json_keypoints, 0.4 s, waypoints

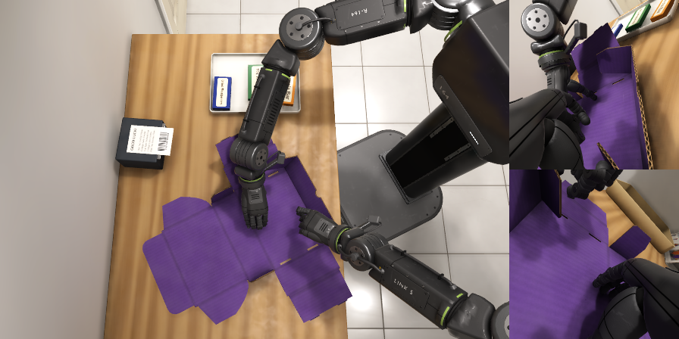R 579 -45 14, 2 2 -100, 29 96 2, 78, tips 13 -6 104, 18 84 105, 4 85 106, -10 85 102, -24 85 88. L 483 52 66, 7 -13 -99, -48 86 -15, 29, tips 13 -10 91, 13 -68 91, 5 -37 63, -9 -33 56, -18 -33 50. Base. Camera 666 109 1056, -11 -24 -96, -90 43 0
{"right": {"points": [577.1, -47.7, 133.8, 565.0, -92.1, 12.6, 593.4, 1.6, 15.1], "thumb": [12.7, -6.0, 104.0], "index": [17.6, 84.4, 105.4], "middle": [3.8, 84.7, 105.5], "ring": [-10.4, 85.3, 101.9], "little": [-23.8, 84.8, 87.5]}, "left": {"points": [475.0, 67.4, 184.6, 471.4, 73.4, 62.3, 495.3, 30.8, 69.5], "thumb": [12.5, -10.5, 90.6], "index": [12.9, -68.3, 91.1], "middle": [5.1, -36.6, 62.5], "ring": [-8.7, -33.4, 55.5], "little": [-18.1, -33.0, 50.4]}, "base": [0.0, 0.0, 0.000]}

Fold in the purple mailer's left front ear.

{"right": {"points": [579.0, -46.3, 122.1, 564.9, -93.0, 2.3, 593.1, -0.4, 2.0], "thumb": [12.3, -3.0, 104.6], "index": [17.5, 85.0, 105.6], "middle": [2.3, 87.2, 107.2], "ring": [-10.4, 84.6, 101.9], "little": [-23.6, 85.2, 87.5]}, "left": {"points": [446.8, 46.2, 170.8, 445.7, 51.5, 48.4, 456.4, 4.0, 56.2], "thumb": [13.0, -10.3, 90.7], "index": [12.8, -68.6, 90.9], "middle": [5.1, -36.0, 62.1], "ring": [-8.8, -33.5, 55.5], "little": [-18.0, -33.0, 50.4]}, "base": [0.1, 0.0, 0.000]}
